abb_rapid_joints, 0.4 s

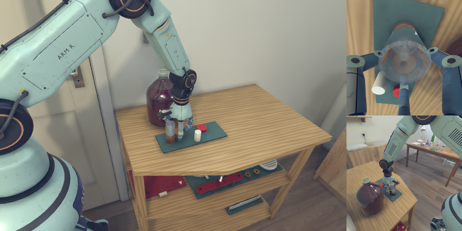R joints -19 45 98 -4 32 -49, 474 172 41, -1 0 -100, 33 94 0, 53, tips 0 -35 147, 30 17 146, -30 17 146. Torso joints 296. Base. Camera 186 -448 628, 31 74 -59, 93 -37 2
MoveAbsJ [-19.0,45.0,98.2,-3.6,31.5,-48.5], vmax, fine, tool0;
g_MoveTo 53.4;
Set_thumb [0.0,-34.6,146.8];
Set_index [30.0,17.3,146.5];
Set_middle [-30.2,17.3,146.3];
Set_torso [296.1];
Set_base [0.0,0.0,0.0];

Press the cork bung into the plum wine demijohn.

g_MoveTo 23.5;
Set_thumb [0.0,-25.9,147.0];
Set_index [20.0,11.3,146.5];
Set_middle [-20.2,12.3,146.3];
